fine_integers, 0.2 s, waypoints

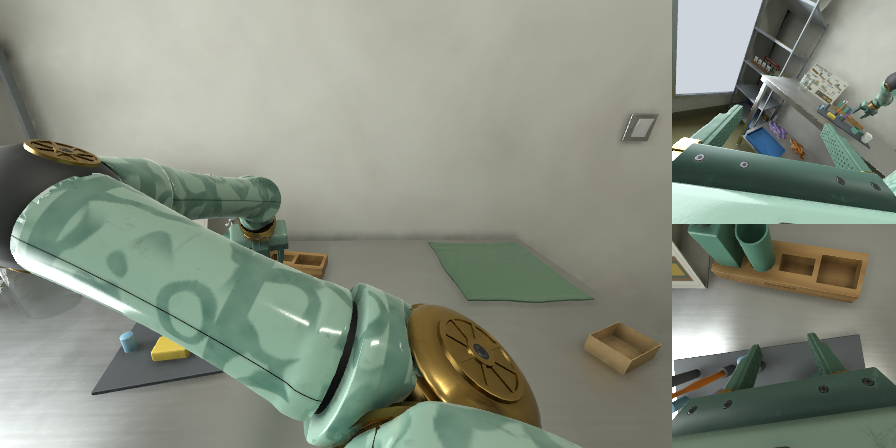R 427 -579 117, 23 -40 -89, -86 -52 1, 64. L 365 380 193, 74 -66 -12, -62 -74 27, 110. Base. Head -75 23. Camera 118 -90 445, 24 -89 -38, -96 -26 0
42691,-57929,11674,24740,-13929,5970,6438,36489,38047,19302,19147,-4465,15346,11000,0,0,0,-13035,3947

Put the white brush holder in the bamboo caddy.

39254,-56253,11265,24127,-14883,5715,6438,36440,38062,19317,19141,-4466,15351,11000,0,1,0,-13031,3948
